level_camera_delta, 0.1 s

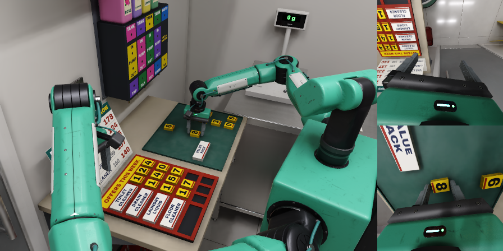R 72 807 1154, 0 100 1, -97 0 25, 53. L -209 519 529, 0 100 0, -52 0 -85, 110. Camera 1730, 3 56 83, 100 -5 0

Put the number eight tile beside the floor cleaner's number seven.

R499500500500500500460 L500500500500500500500
